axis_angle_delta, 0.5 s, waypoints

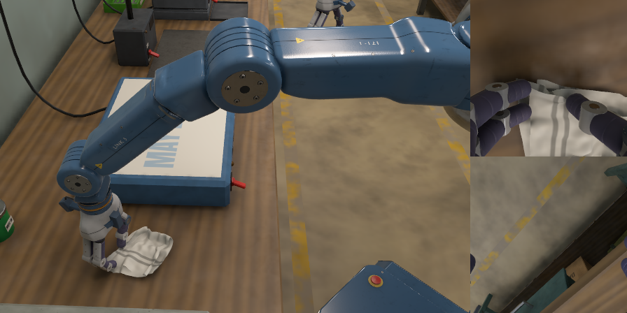R 659 -225 942, 0 0 -100, 0 100 0, 126, tips 0 -75 146, 12 74 147, -12 74 147. L 480 642 826, 3 -6 -100, 40 -91 7, 30, tips 0 24 145, 12 -23 146, -12 -23 146. Camera -88 850 1549, 55 -52 -65, -68 -73 1

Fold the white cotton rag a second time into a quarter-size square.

right position: 0.0 0.0 0.0; rotation: -0.03 -1.00 0.04 0.1
left position: 0.1 0.0 -1.2; rotation: 0.93 0.34 0.11 4.6; gripper: 3.0; thumb: 0.0 0.0 0.0; index: 0.0 0.0 0.0; middle: 0.0 0.0 0.0
